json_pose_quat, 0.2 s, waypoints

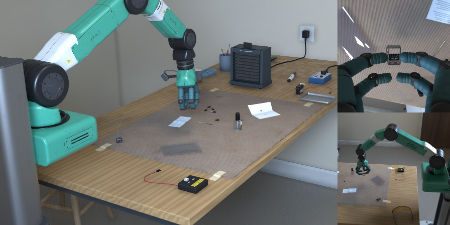R 659 -83 106, 3 -7 -100, 93 38 0, 17, tips 18 -16 130, 18 17 130, -18 12 128, -18 -11 128. Camera -916 -1122 752, 77 55 -33, 57 -82 -4
{"arm": {"position": [0.659, -0.083, 0.106], "rotation": [0.034, 0.558, 0.829, -0.022], "gripper": 0.017, "thumb": [0.018, -0.016, 0.130], "index": [0.018, 0.017, 0.130], "middle": [-0.018, 0.012, 0.128], "ring": [-0.018, -0.011, 0.128]}}

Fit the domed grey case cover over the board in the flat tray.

{"arm": {"position": [0.642, -0.032, 0.106], "rotation": [0.047, 0.687, 0.724, -0.048], "gripper": 0.003, "thumb": [0.018, -0.013, 0.129], "index": [0.018, 0.012, 0.128]}}
